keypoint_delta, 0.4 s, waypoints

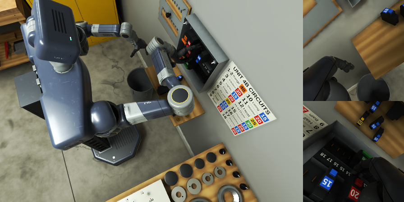R 234 728 590, 92 1 40, 0 100 -4, 68, tips 15 5 124, 23 88 125, 6 88 125, -10 43 56, -21 41 51. L -52 962 758, -19 98 -9, -89 -21 -41, 96, tips 15 12 123, 23 -104 125, 6 -106 125, -10 -40 66, -22 -39 59. Base. Camera 1989, 3 92 39, 100 -3 0

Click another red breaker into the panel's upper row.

R530500513499515500499486501t507565475i498464493m500467491r500499500l500500500 L499500500501500500501499500t500499500i500498500m500499500r500500500l500500500 B500500500
